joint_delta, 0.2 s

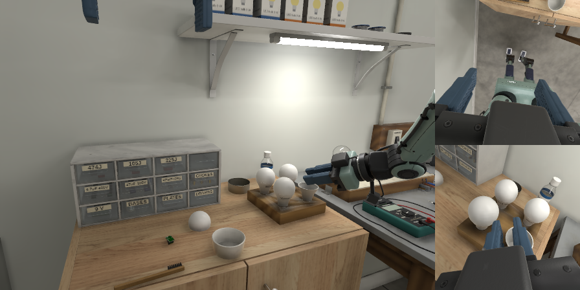R joints -1 41 -35 91 -74 -54 17, 581 -286 123, 81 43 -40, 58 -70 42, 19. L joints -24 8 4 66 -22 109 20, 323 167 442, 0 0 -100, 0 -100 0, 94. Torso joints 318. Camera 46 206 380, 90 -36 -25, -36 -93 1

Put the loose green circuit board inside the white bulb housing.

R494485497505488503511500
